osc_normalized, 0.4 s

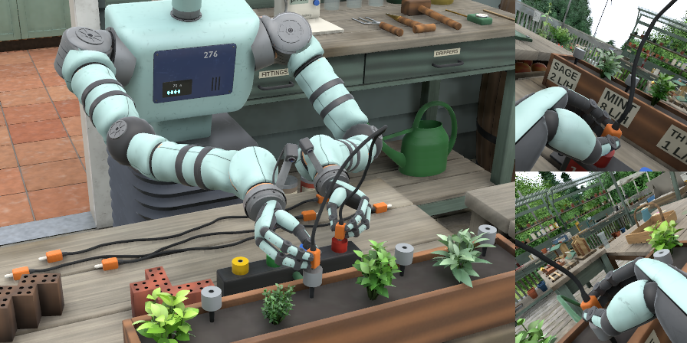R 846 -68 145, 83 48 -28, 50 -86 1, 9, tips 15 29 104, 20 50 106, 6 51 105. L 684 76 73, 68 -66 -32, -70 -71 -4, 9, tips 15 -29 104, 21 -51 106, 5 -50 105. Camera 1627 -474 684, -84 35 -42, 38 92 1

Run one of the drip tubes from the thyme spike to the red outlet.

[0.007, 0.005, -0.067, 0.000, 0.000, 0.000, 1.00, 0.000, 0.000, 0.000, 0.000, 0.000, 0.000, 0.000, 0.000, 0.000, 0.006, -0.011, -0.061, 0.000, 0.000, 0.000, 1.00, 0.002, -0.003, -0.003, -0.002, 0.013, -0.007, 0.000, 0.000, 0.000]
